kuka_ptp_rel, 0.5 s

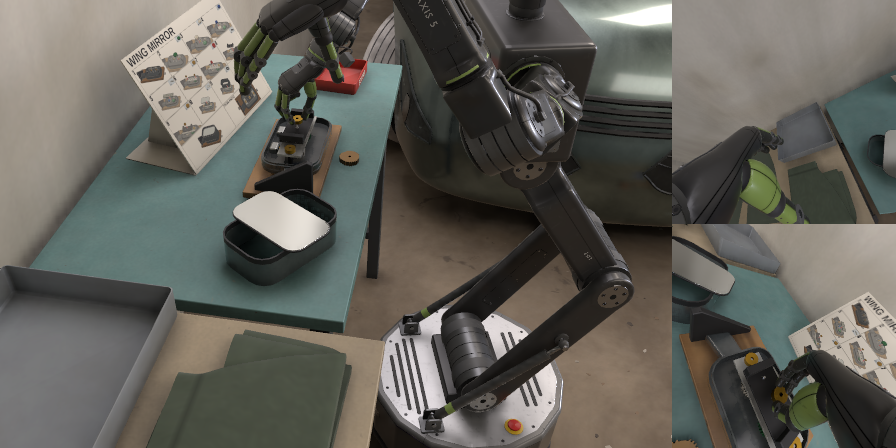R joints 106 67 -123 127 -129 48 -120, 433 -233 927, -1 0 -100, 96 28 -1, 16, tips 15 33 124, 24 65 125, 5 63 125, -10 42 56, -22 42 51. L joints 126 55 -68 75 84 -110 19, 459 381 1353, 0 0 -100, -100 0 0, 96, tips 15 12 123, 21 -106 124, 4 -106 125, -13 -107 122, -28 -104 102. Torso joints 430. Base. Camera 480 1217 1791, -7 -77 -63, -100 9 1

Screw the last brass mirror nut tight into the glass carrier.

R: PTP_REL {A1 -1.83, A2 -0.32, A3 -0.17, A4 -0.46, A5 -2.31, A6 -0.81, A7 1.28}
R: GRIP(0.7)
